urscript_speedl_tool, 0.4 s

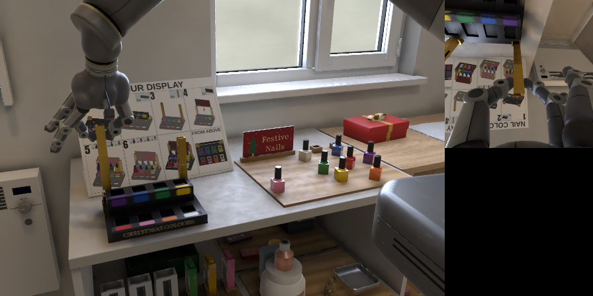R -279 258 815, -24 88 41, -92 -7 -38, 13, tips 0 -20 175, 30 94 177, 0 16 177, -30 103 173. Camera 1260, 0 34 94, 100 1 0

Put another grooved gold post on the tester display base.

speedl(in_tool([0.016, -0.003, 0.012, 0.02, -0.04, -0.01]), a=5)
rq_move(255)
set_thumb([0.000, 0.000, 0.000])
set_index([0.000, 0.000, 0.000])
set_middle([0.000, 0.000, 0.000])
set_ring([0.000, 0.000, 0.000])
